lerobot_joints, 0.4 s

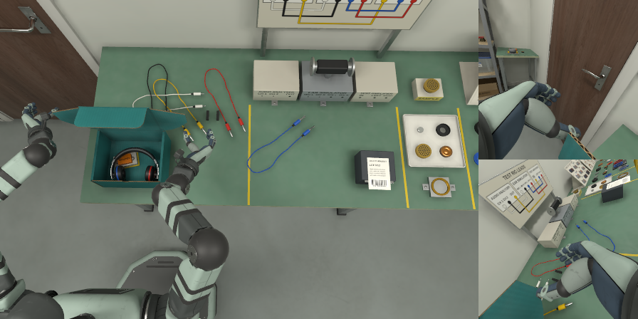R joints 148 23 32 116 55 30 109, 605 -250 227, 92 28 -26, 18 -92 -36, 66, tips 12 0 105, 18 78 105, 3 78 105, -10 79 102. L joints 125 23 54 82 70 30 65, 693 258 219, 83 -14 -54, -17 -99 0, 66, tips 13 0 105, 17 -79 105, 3 -79 105, -11 -79 103. Torso joints 669. Base. Camera 229 -389 1260, 27 1 -96, 1 -100 0
{"right_j1.pos": 147.5, "right_j2.pos": 23.4, "right_j3.pos": 31.7, "right_j4.pos": 116.5, "right_j5.pos": 55.2, "right_j6.pos": 29.9, "right_j7.pos": 108.9, "right_grip.pos": 81, "right_thumb_x.pos": 12.0, "right_thumb_y.pos": 0.2, "right_thumb_z.pos": 104.6, "right_index_x.pos": 17.7, "right_index_y.pos": 78.5, "right_index_z.pos": 105.4, "right_middle_x.pos": 3.3, "right_middle_y.pos": 78.3, "right_middle_z.pos": 105.3, "right_ring_x.pos": -10.5, "right_ring_y.pos": 79.4, "right_ring_z.pos": 101.9, "left_j1.pos": 124.8, "left_j2.pos": 23.1, "left_j3.pos": 54.3, "left_j4.pos": 81.8, "left_j5.pos": 69.8, "left_j6.pos": 30.2, "left_j7.pos": 65.0, "left_grip.pos": 82, "left_thumb_x.pos": 12.8, "left_thumb_y.pos": -0.1, "left_thumb_z.pos": 104.6, "left_index_x.pos": 17.5, "left_index_y.pos": -78.5, "left_index_z.pos": 105.5, "left_middle_x.pos": 3.4, "left_middle_y.pos": -78.9, "left_middle_z.pos": 105.5, "left_ring_x.pos": -10.9, "left_ring_y.pos": -79.4, "left_ring_z.pos": 102.5, "t1.pos": 669.2, "forward.pos": 0.0, "left.pos": 0.0, "turn_left.pos": 0.0}

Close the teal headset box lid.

{"right_j1.pos": 145.1, "right_j2.pos": 21.7, "right_j3.pos": 26.3, "right_j4.pos": 103.2, "right_j5.pos": 51.7, "right_j6.pos": 22.5, "right_j7.pos": 87.2, "right_grip.pos": 82, "right_thumb_x.pos": 12.1, "right_thumb_y.pos": -0.1, "right_thumb_z.pos": 104.6, "right_index_x.pos": 17.7, "right_index_y.pos": 79.1, "right_index_z.pos": 105.6, "right_middle_x.pos": 3.6, "right_middle_y.pos": 78.6, "right_middle_z.pos": 105.3, "right_ring_x.pos": -10.6, "right_ring_y.pos": 79.9, "right_ring_z.pos": 101.9, "left_j1.pos": 124.8, "left_j2.pos": 23.2, "left_j3.pos": 54.2, "left_j4.pos": 81.8, "left_j5.pos": 69.6, "left_j6.pos": 30.2, "left_j7.pos": 64.7, "left_grip.pos": 82, "left_thumb_x.pos": 12.8, "left_thumb_y.pos": -0.9, "left_thumb_z.pos": 104.6, "left_index_x.pos": 17.4, "left_index_y.pos": -78.2, "left_index_z.pos": 105.4, "left_middle_x.pos": 3.4, "left_middle_y.pos": -79.1, "left_middle_z.pos": 105.5, "left_ring_x.pos": -10.9, "left_ring_y.pos": -79.6, "left_ring_z.pos": 102.5, "t1.pos": 669.3, "forward.pos": -0.1, "left.pos": 0.0, "turn_left.pos": 0.0}
